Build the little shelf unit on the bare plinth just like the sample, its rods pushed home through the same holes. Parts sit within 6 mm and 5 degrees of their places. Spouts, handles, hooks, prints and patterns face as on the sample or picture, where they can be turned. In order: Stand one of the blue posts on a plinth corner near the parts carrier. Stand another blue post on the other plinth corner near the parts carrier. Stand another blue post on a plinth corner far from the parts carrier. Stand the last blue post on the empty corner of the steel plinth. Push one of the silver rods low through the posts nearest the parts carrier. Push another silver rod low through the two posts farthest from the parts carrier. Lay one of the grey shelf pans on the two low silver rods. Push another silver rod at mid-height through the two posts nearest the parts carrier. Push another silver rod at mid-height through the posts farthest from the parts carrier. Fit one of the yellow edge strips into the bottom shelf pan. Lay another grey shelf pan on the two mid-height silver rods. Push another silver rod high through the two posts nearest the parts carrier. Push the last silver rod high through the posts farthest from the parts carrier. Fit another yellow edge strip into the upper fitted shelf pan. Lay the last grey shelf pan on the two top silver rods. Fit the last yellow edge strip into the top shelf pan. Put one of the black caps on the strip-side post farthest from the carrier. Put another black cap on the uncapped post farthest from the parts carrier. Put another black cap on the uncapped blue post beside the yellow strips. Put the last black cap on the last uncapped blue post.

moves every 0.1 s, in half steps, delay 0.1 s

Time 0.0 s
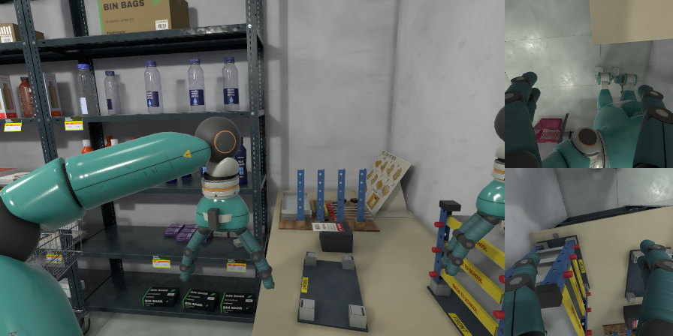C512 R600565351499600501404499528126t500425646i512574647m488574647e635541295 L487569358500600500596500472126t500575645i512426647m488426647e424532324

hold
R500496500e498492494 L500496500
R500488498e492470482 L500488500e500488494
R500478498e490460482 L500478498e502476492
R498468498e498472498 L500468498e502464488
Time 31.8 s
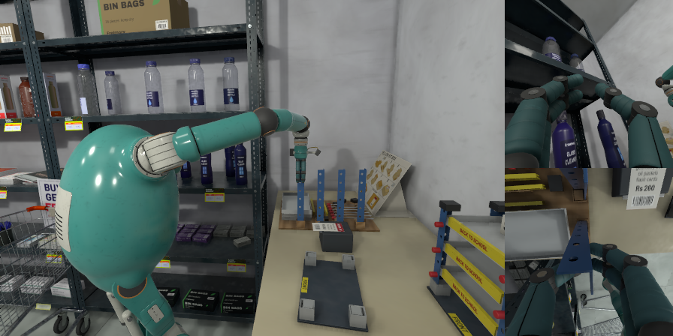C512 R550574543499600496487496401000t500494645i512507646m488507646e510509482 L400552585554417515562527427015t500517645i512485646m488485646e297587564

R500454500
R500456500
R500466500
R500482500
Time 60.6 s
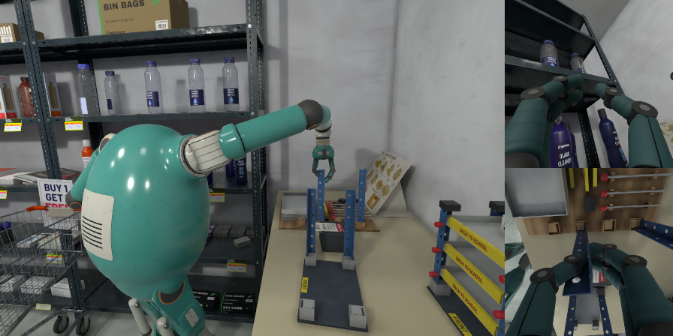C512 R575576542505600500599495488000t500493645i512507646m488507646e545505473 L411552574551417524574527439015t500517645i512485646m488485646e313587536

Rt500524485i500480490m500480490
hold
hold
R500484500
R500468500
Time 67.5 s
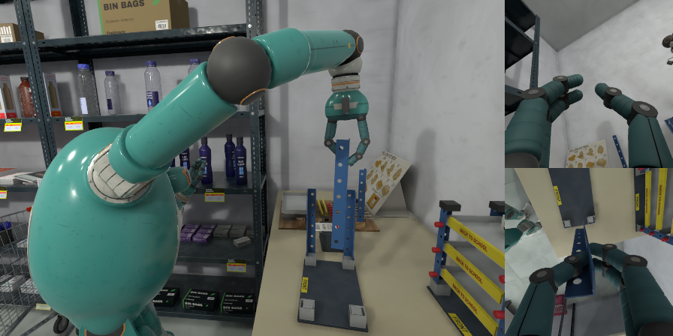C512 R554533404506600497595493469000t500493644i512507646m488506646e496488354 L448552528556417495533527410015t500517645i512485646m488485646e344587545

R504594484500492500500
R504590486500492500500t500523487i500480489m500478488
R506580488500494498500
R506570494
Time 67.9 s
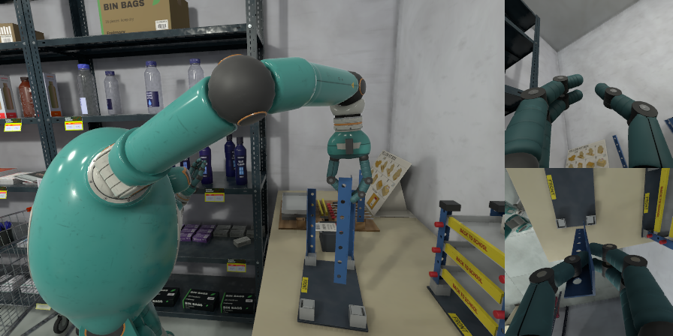C512 R555553401506600497596493474000t500493645i512506646m488506646e498495350 L448552528556417495533527410015t500517645i512485646m488485646e344587545

R504554496500498500500e506508502
R504538498e504506502
R502514500e502504500
R500504500
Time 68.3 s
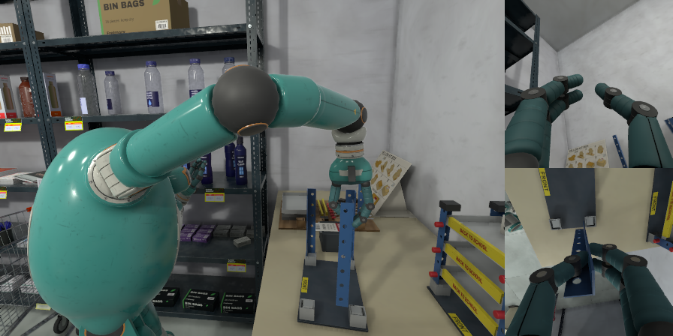C512 R556563401507600497597493476000t500493645i512506646m488506646e498496350 L448552528556417495533527410015t500517645i512485646m488485646e344587545

R500500500
hold
R502498500
R514500498
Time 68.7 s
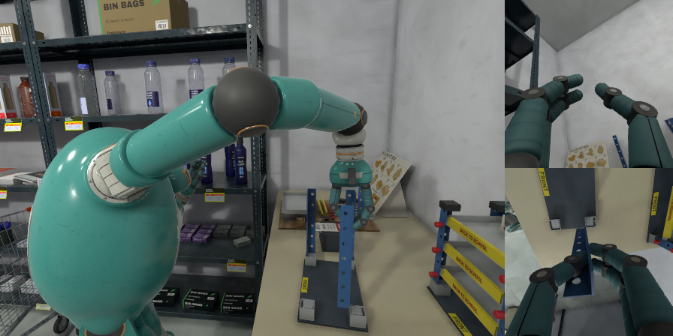C512 R556564401507600497597493476000t500493645i512506646m488506646e499496350 L448552528556417495533527410015t500517645i512485646m488485646e344587545

R526502495
R534504493500498500500
R536504493
R528506495500498498500
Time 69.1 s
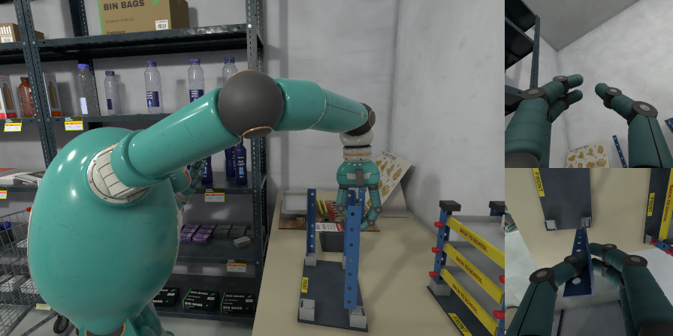C512 R562565400507600498597493476000t500493645i512506646m488506646e501498353 L448552528556417495533527410015t500517645i512485646m488485646e344587545

R516508498
R506506498
R500506500
R500508500
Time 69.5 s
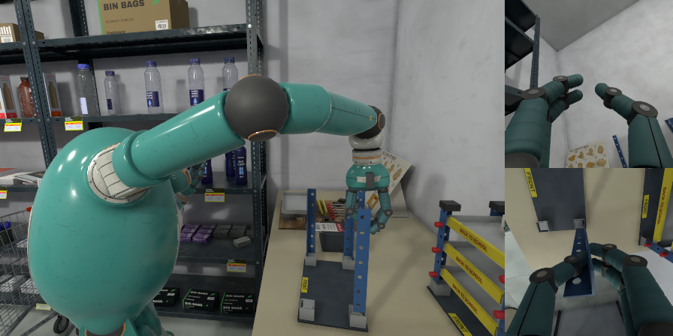C512 R565566399507600498597492477000t500493645i512506646m488506646e502499354 L448552528556417495533527410015t500517645i512485646m488485646e344587545

R500512500
R500514500
R498512500
R498512500
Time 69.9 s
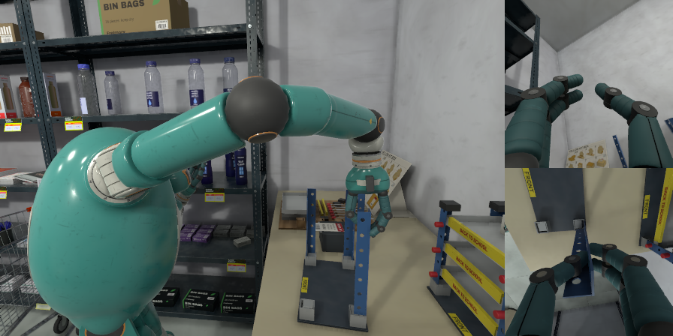C512 R565568399508600498597492477000t500493645i512506646m488506646e502499354 L448552528556417495533527410015t500517645i512485646m488485646e344586545

R500512498
hold
hold
R500502498
R500494498
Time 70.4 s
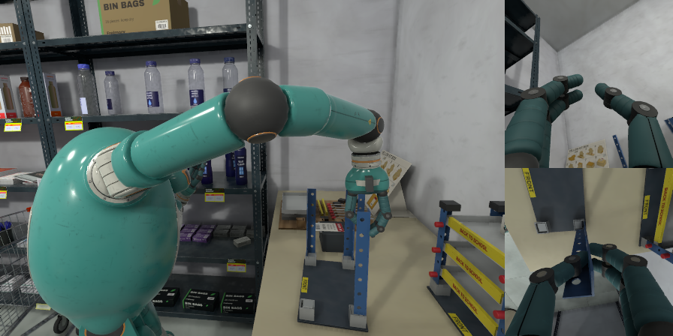C512 R565568399508600498597492477000t500493645i512506646m488506646e502499354 L448553528556417495533527410015t500517645i512485646m488485646e344587545

R498486500
R494478502
R480480505
R466488509
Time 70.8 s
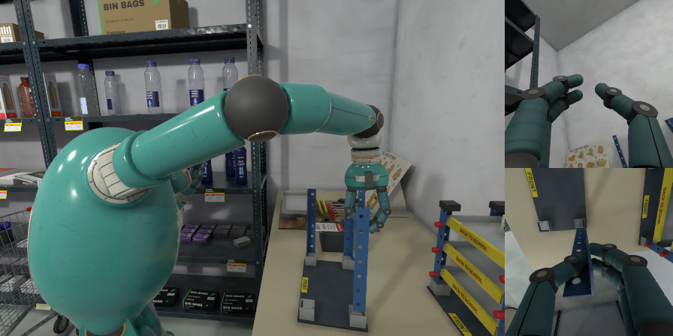C512 R563565400508600498597492477000t500493645i512506646m488506646e501498353 L448552528556417495533527410015t500517645i512485646m488485646e344587545

R462494511e484484486
R466496509e488490488
R478498505e492494492
R492498500500500502500e498498498
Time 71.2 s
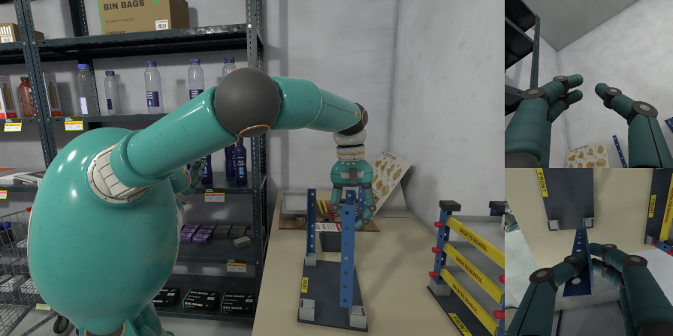C512 R556564401508600497597492477000t500493645i512506646m488506646e499496350 L448552528556417495533527410015t500517645i512485646m488485646e344587545

R500500500
hold
R502498500
R514500498
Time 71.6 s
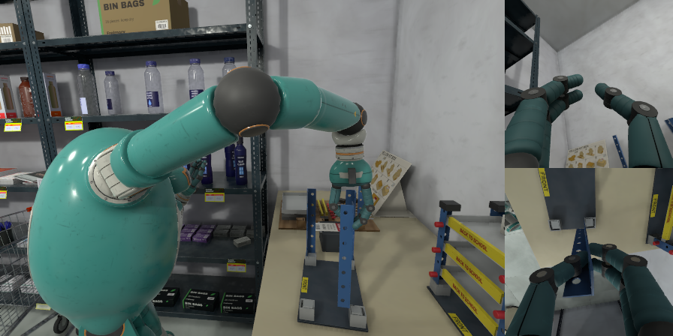C512 R556564401507600498597492477000t500493645i512506646m488506646e499496350 L448552528556417495533527410015t500517645i512485646m488485646e344587545

R526504495500500502500
R536504493
R536504493500498502500
R526506495500498502500
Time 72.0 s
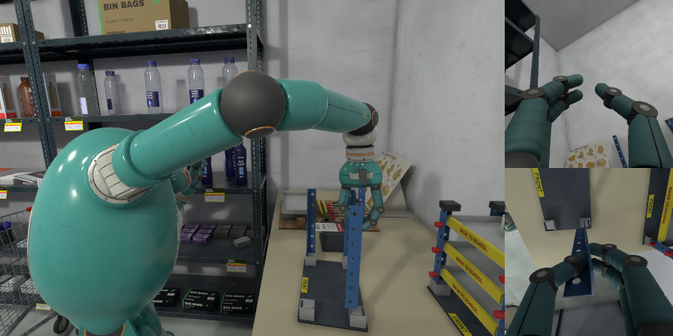C512 R563565400506600498597494478000t500493645i512506646m488506646e502498354 L448552528556417495533527410015t500517645i512485646m488485646e344587545

R516508498t500524486i500481490m500479488
R508510498
R502508500
R500508500
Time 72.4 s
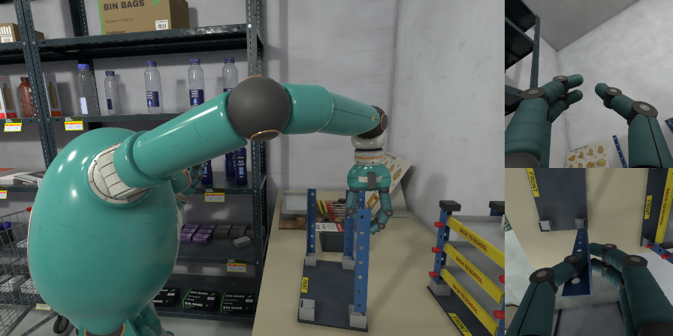C512 R565567400505600498597495478000t500493645i512506646m488506646e503499355 L448552528556417495533527410015t500517645i512485646m488485646e344587545

R498510500
R498512500
R500514498
R500514498
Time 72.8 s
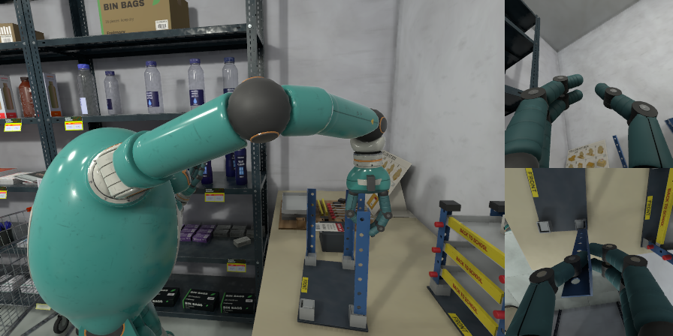C512 R565568400506600498597494478000t500493645i512506646m488506646e503499355 L448552528556417495533527410015t500517645i512485646m488485646e344587545

hold
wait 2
R500504498
R500494498
R498486498
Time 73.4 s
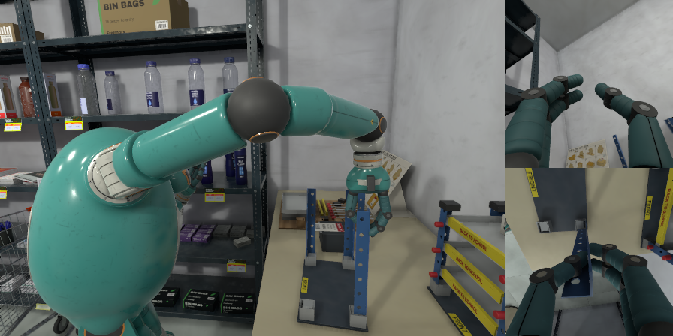C512 R565568400505600498597494478000t500493645i512506646m488506646e503500355 L448553528556417495533527410015t500517645i512485646m488485646e344587545

R494478500
R480480505
R466488509
R462496511
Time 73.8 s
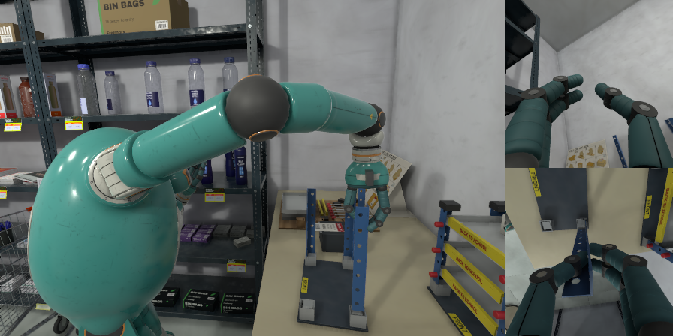C512 R562565400505600498597494478000t500493645i512506646m488506646e501498353 L448552528556417495533527410015t500517645i512485646m488485646e344587545

R466498509500500502500e488488490
R480498505
R492498502
hold
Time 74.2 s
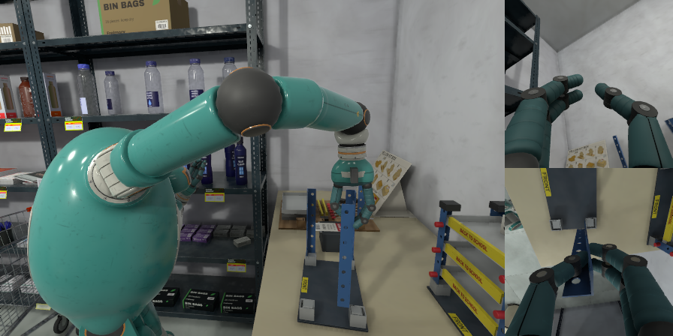C512 R556564402505600498597495478000t500493645i512506646m488506646e499496351 L448552528556417495533527410015t500517645i512485646m488485646e344586545

hold
R514500496
R528500491
R536504491502500500500
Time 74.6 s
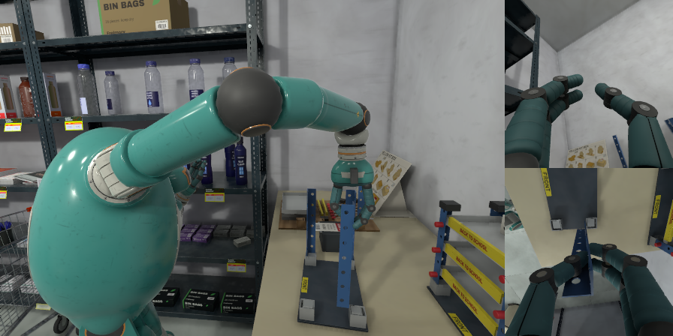C512 R558564401505600498597495478000t500493645i512506646m488506646e500497353 L448552528556417495533527410015t500517645i512485646m488485646e344587545

R536504491
R526506491
R514508496
R506508500
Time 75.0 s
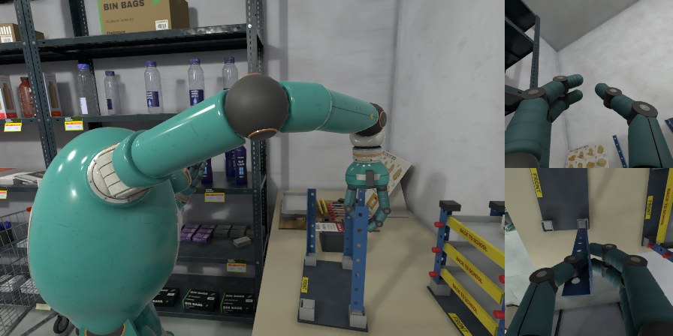C512 R565566399504600499597495478000t500493645i512506646m488506646e503499355 L448552528556417495533527410015t500517645i512485646m488485646e344587545

R502508500
R500510500
R498512500
R498512500
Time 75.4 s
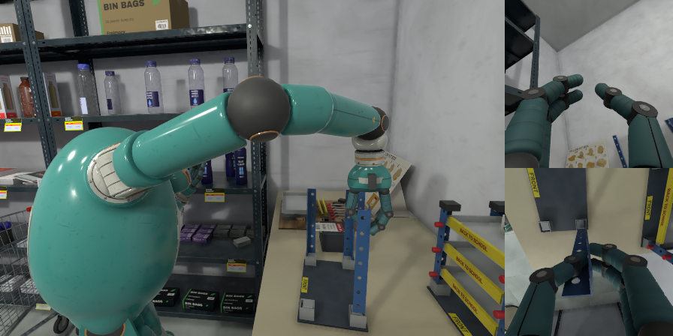C512 R565568400505600499597495478000t500493645i512506646m488506646e503499355 L448552528556417495533527410015t500517645i512485646m488485646e344587545

R500512498
hold
R500502500
hold
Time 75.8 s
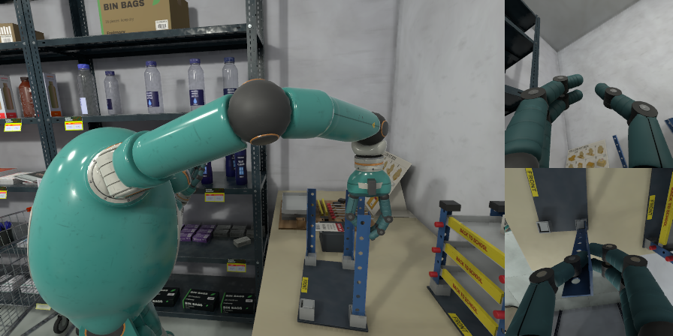C512 R565570399505600499597495478000t500493645i512506646m488506646e503500355 L448552528556417495533527410015t500517645i512485646m488485646e344587545

hold
R500508500
R500516500
R500522500
R500520500
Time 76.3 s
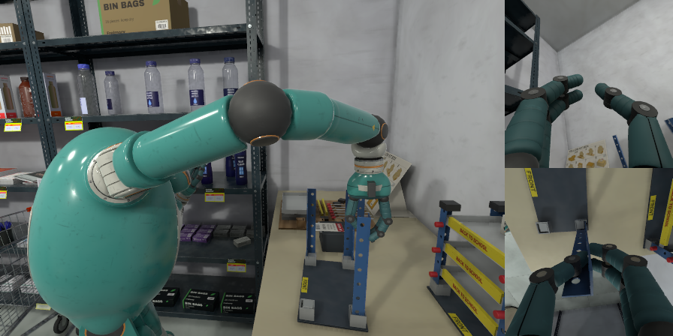C512 R565572399505600499597495478000t500493645i512506646m488506646e504501355 L448552528556417495533527410015t500517645i512485646m488485646e344587545

R500520500
R500518500
hold
R500502500
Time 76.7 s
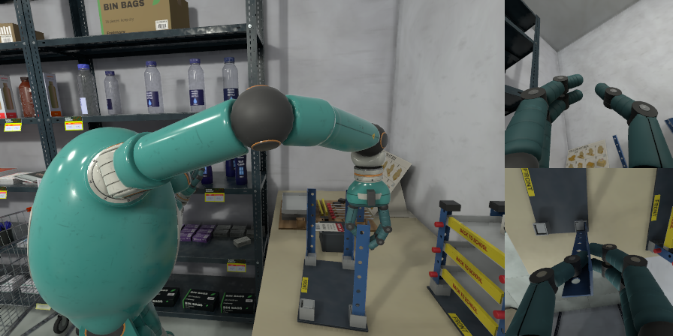C512 R565576399505600499597495478000t500493645i512506646m488506646e504502355 L448552528556417495533527410015t500517645i512485646m488485646e344587545

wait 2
Rt500513494i500490496m500489495
Rt500499500i500499500m500499500
Rt500498500i500501500m500501500
Rt500497500i500503500m500502500
Rt500497500i500504500m500504500
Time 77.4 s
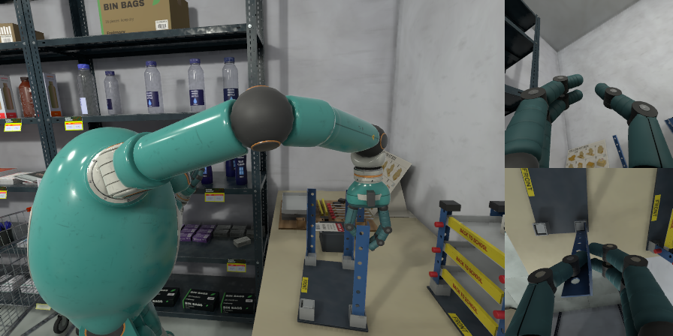C512 R565576399505600499597495478000t500490645i512508646m488507646e504502355 L448552528556417495533527410015t500517645i512485646m488485646e344587545

R500502500t500494500i500508500m500508500
Rt500493500
Rt500495500
hold
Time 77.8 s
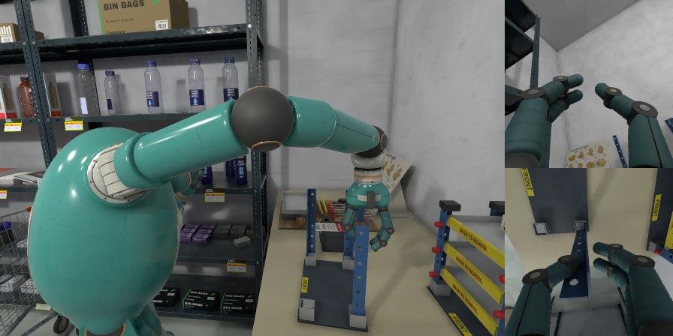C512 R565577399505600499597495478014t500484645i512515646m488514646e504503355 L448552528556417495533527410015t500517645i512485646m488485646e344587545

hold
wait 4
R500490500
R500472500
R500452500e492480500
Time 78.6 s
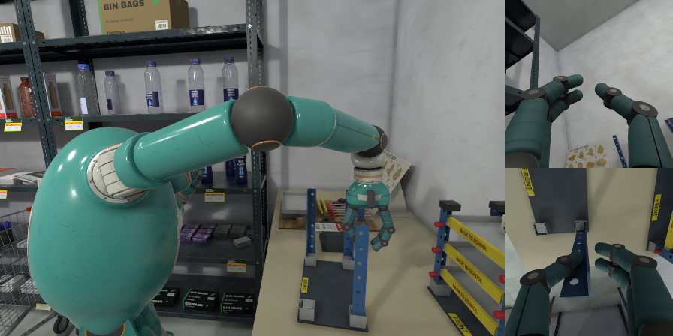C512 R565576399505600499597495478015t500483645i512516646m488515646e504502355 L448552528556417495533527410015t500517645i512485646m488485646e344587545

R500440500e492476502
R502436494500504500500e492478502
R508438482500508500500
R517452458500518500500
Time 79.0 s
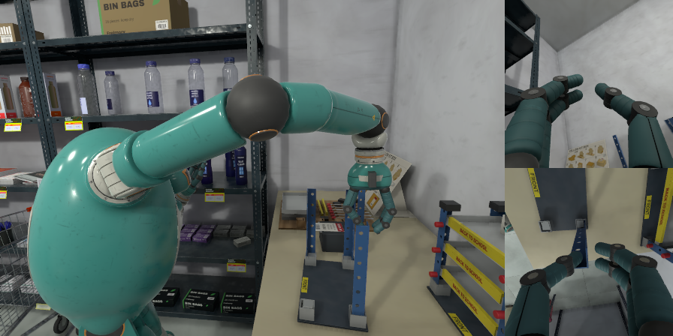C512 R566562398505600499597495476015t500483645i512516646m488515646e502497355 L448552528556417495533527410015t500517645i512485646m488485646e344586545

R528480425500532502500
R536494405500540502500
R536498401500540500500
R530498417500534500500e502506498
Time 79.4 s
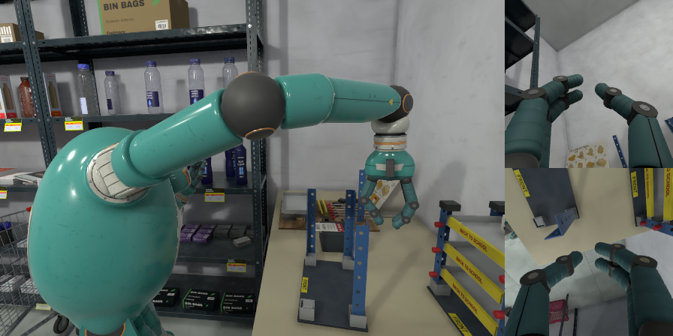C512 R572557382503600498589496454015t500483645i512516646m488515646e501499352 L448552528556417495533527410015t500517645i512485646m488485646e344586545

R523498441500526500500
R515500468498514500500
R506500486498506498500
hold
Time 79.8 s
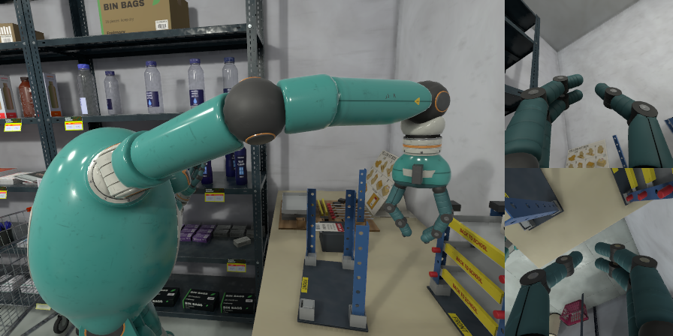C512 R576557371503600498580496440015t500483645i512516646m488515646e502500353 L448552528556417495533527410015t500517645i512485646m488485646e344587545

hold
hold
hold
B502501503
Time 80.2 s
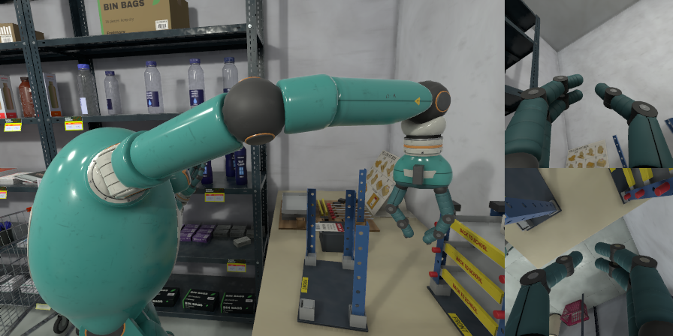C512 R576557371504600497580495440015t500483645i512516646m488515646e502500352 L448552528556417495533527410015t500517645i512485646m488485646e344587545

B506502511
B512504524
B518506536
B523509548
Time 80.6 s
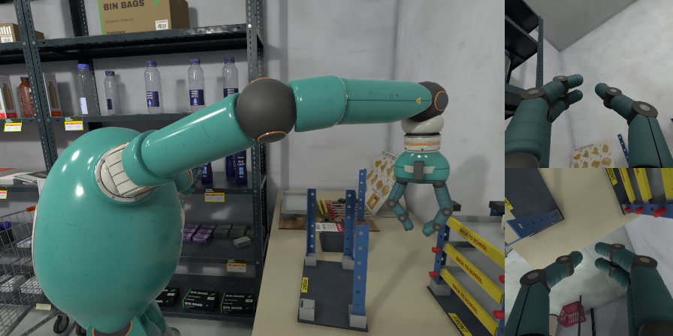C512 R584557385504600498583495445015t500483645i512516646m488515646e511500362 L446552533556417499539527412015t500517645i512485646m488485646e341587544

B528511557
B532512565
B535514571
B537515575
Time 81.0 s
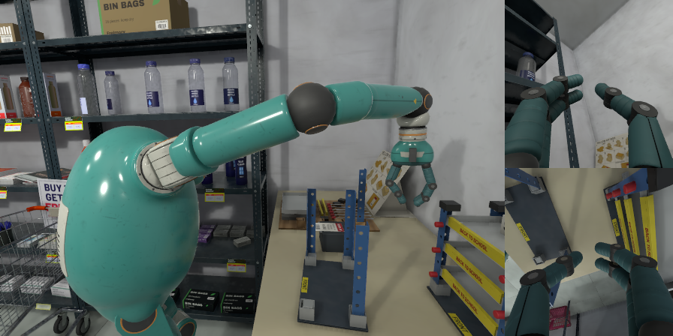C512 R602557430504600498592495462015t500483645i512516646m488515646e534500394 L438552550555417509554528421015t500517645i512485646m488485646e333586540

B537515577
B537515576
R498498500500500500500 B535515573
B533513568
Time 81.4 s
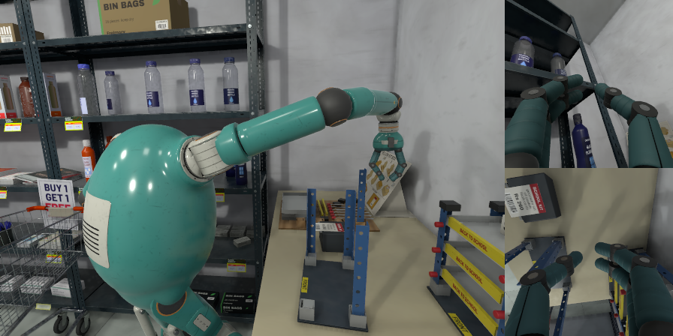C512 R612557488504600499599496484015t500483645i512516646m488515646e554500437 L425552567552417522571528435015t500517645i512485646m488485646e325586533

B530512562
B526510553
R500500496 B521508543
B515505532
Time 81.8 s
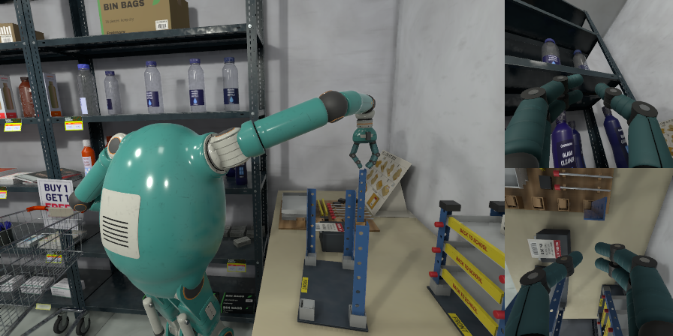C512 R610557530504600500600496500015t500483645i512516646m488515646e562500470 L413552578548417530581527448015t500517645i512485646m488485646e320586527

B510503520
hold
hold
hold
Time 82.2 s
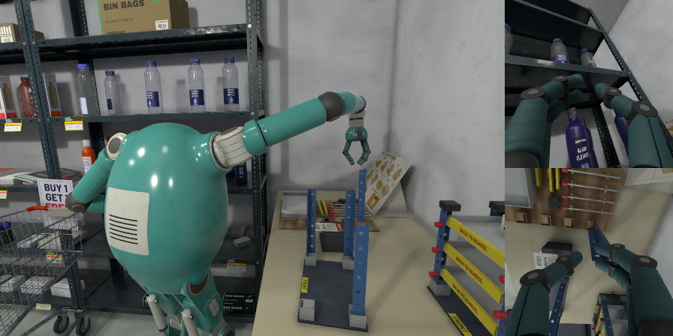C512 R609557539505600500600495504015t500483645i512516646m488515646e563500477 L410552579546417532583527451015t500517645i512485646m488485646e319586526

hold
hold
R504500500500502500500
R518500496500510500500
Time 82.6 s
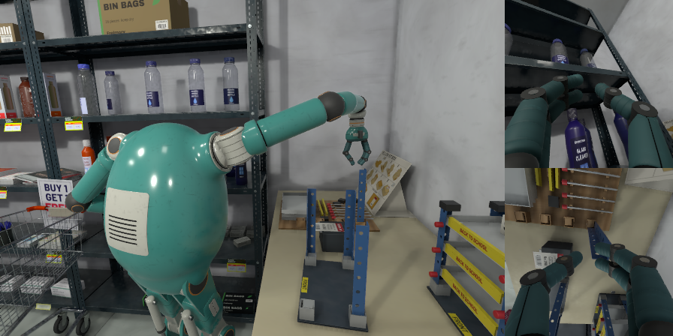C512 R609557538505600500600495503015t500483645i512516646m488515646e563500477 L410552579546417532583527451015t500517645i512485646m488485646e319587526

R534500491500518500500
R540502489500520500500
R536502491500518500500
R522500495500512500500
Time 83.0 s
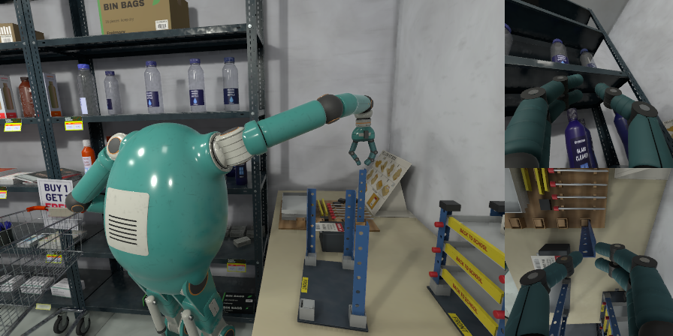C512 R617557537504600500599496490015t500483645i512516646m488515646e563502482 L410552579546417532583527451015t500517645i512485646m488485646e319587526

R508500500
hold
hold
R498514498
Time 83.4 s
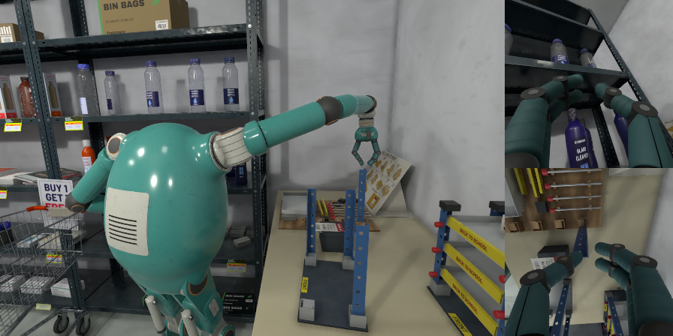C512 R618557537504600499599496488015t500483645i512516646m488515646e563503483 L410552579546417532583527451015t500517645i512485646m488485646e319587526

R498530496500502500500
R500542496
R500548498
R500550498
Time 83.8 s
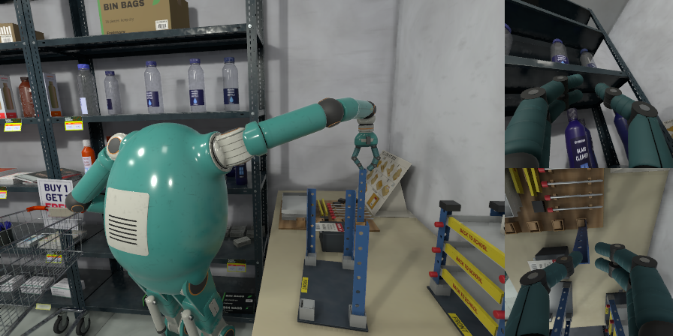C512 R617566536504600499599496487015t500483645i512516646m488515646e564505481 L410552579546417532583527451015t500517645i512485646m488485646e319587526

R500550500
R500546500
R500538500e502508502
R500520500
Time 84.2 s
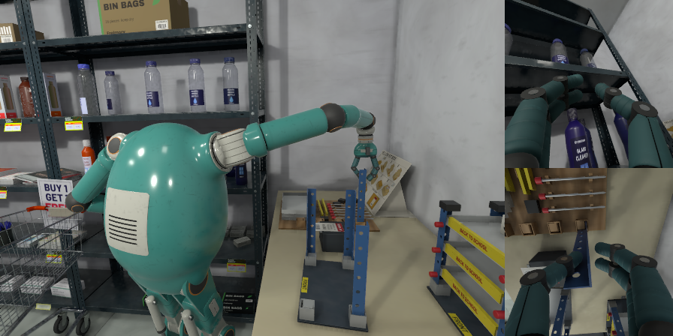C512 R617575536504600499599496487015t500483645i512516646m488515646e565508481 L410552579546417532583527451015t500517645i512485646m488485646e319587526

hold
hold
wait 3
R500500498
hold
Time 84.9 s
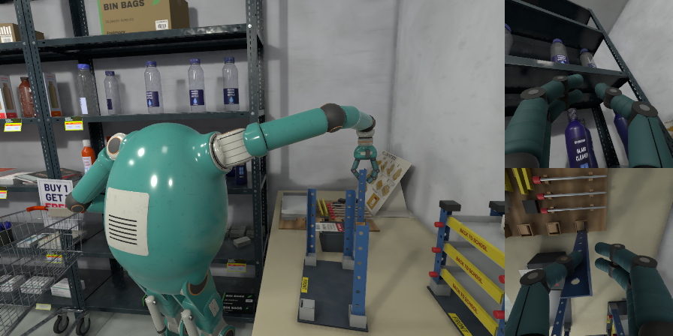C512 R617576536504600499599496487015t500483645i512516646m488515646e565509481 L410552579546417532583527451015t500517645i512485646m488485646e319587526

hold
hold
Rt500505500i500496500m500496500
hold
Ri500496500
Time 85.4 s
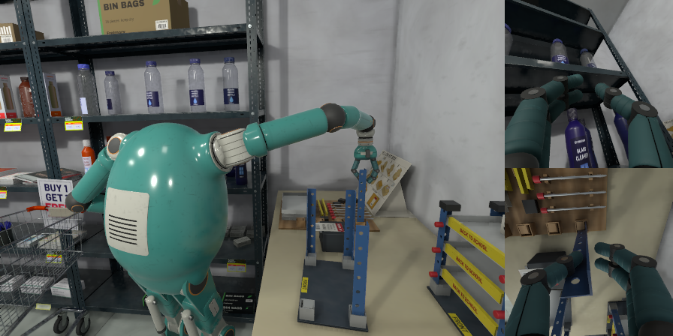C512 R617576536504600499599496487010t500486645i512514646m488513646e565509481 L410552579546417532583527451015t500517645i512485646m488485646e319587526

Rt500505500i500496500m500496500
Rt500504500i500496500m500496500
Rt500504500i500496500m500496500
Rt500505500i500495500m500496500
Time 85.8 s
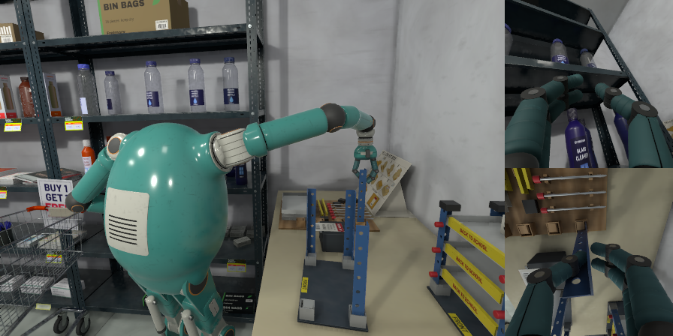C512 R617576536504600499599496487001t500491645i512509646m488509646e565509481 L410552579546417532583527451015t500517645i512485646m488485646e319587526

Rm500498500
Rt500501500i500499500m500499500
Rt500510494i500493496m500492496
Rt500519488i500485492m500484492
Rt500526484i500480489m500479489
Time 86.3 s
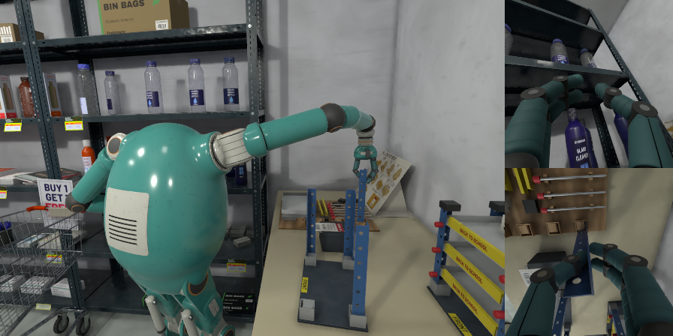C512 R617576536504600499599496487000t500493645i512507646m488508646e565509481 L410552579546417532583527451015t500517645i512485646m488485646e319587526

Rt500524485
hold
hold
R500484500
R500468500
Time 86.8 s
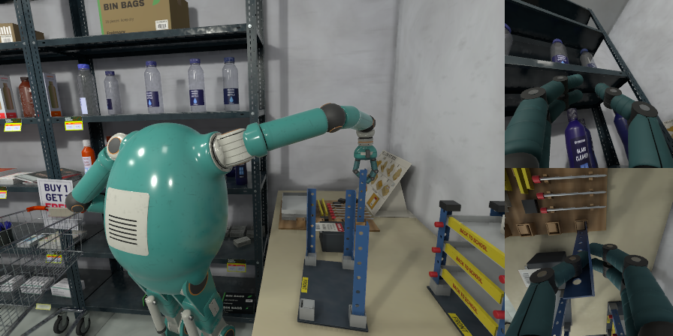C512 R617576536504600499599496487000t500494644i512507646m488507646e565508481 L410552579546417532583527451015t500517645i512485646m488485646e319587526

R500458500
R498454500
R500456500
R500464500
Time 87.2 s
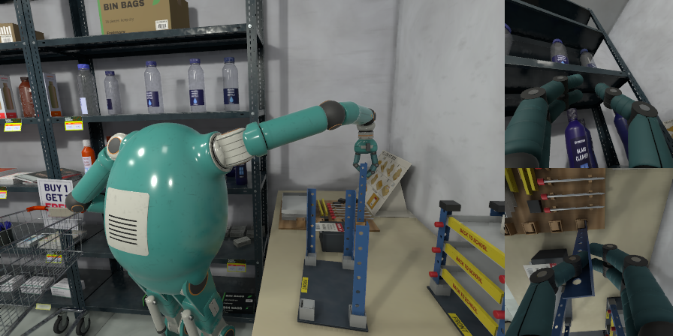C512 R617567536504600500599496487000t500494644i512507646m488507646e564505481 L410552579546417532583527451015t500517645i512485646m488485646e319587526

R500480500
hold
hold
hold
